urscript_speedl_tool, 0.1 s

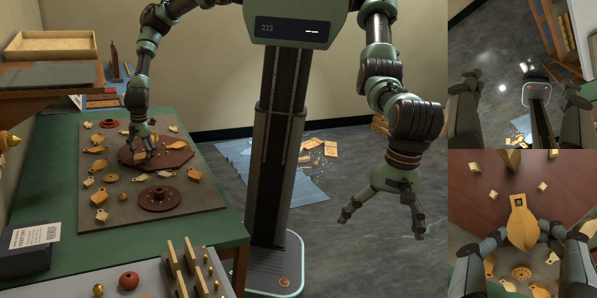R -284 666 1181, -1 100 0, 86 1 -51, 46, tips 0 -32 145, 12 32 146, -12 31 146. L 349 458 568, 0 100 0, -98 0 19, 126, tips 0 75 145, 12 -74 147, -12 -74 147. Base. Camera 720, 2 47 88, 100 -5 0

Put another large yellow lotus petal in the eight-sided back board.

speedl(in_tool([0.001, 0.000, 0.021, 0.00, 0.00, 0.00]), a=5) # right
rq_move(192) # right
set_thumb([0.000, 0.000, 0.000]) # right
set_index([0.000, 0.000, 0.000]) # right
set_middle([0.000, 0.000, 0.000]) # right
speedl(in_tool([0.000, 0.000, 0.000, 0.00, 0.00, 0.00]), a=5) # left
rq_move(0) # left
set_thumb([0.000, 0.000, 0.000]) # left
set_index([0.000, 0.000, 0.000]) # left
set_middle([0.000, 0.000, 0.000]) # left
set_base([0.000, 0.000, 0.00])
